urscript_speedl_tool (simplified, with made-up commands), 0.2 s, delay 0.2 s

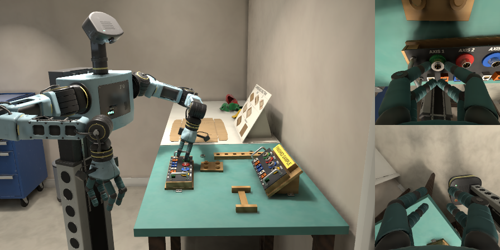R -247 450 843, 0 100 0, -85 0 53, 38, tips 18 -27 131, 19 27 131, -19 26 131, -19 -26 131. L -36 504 1349, -32 95 3, -9 0 -100, 21, tips 19 19 131, 19 -19 131, -19 -9 128, -19 7 127. Base. Camera 561, -1 26 97, 100 3 0

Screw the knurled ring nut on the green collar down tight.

right: speedl(in_tool([0.000, 0.000, 0.000, 0.00, 0.00, 0.00]), a=5)
right: rq_move(169)
right: set_thumb([0.000, 0.000, 0.000])
right: set_index([0.000, 0.000, 0.000])
right: set_middle([0.000, 0.000, 0.000])
right: set_ring([0.000, 0.000, 0.000])
left: speedl(in_tool([-0.002, -0.001, -0.001, 0.01, -0.01, 0.03]), a=5)
left: rq_move(180)
left: set_thumb([0.000, 0.009, 0.000])
left: set_index([0.000, 0.005, 0.000])
left: set_middle([0.000, -0.031, 0.008])
left: set_ring([0.000, 0.034, 0.006])
set_base([0.000, 0.000, 0.00])
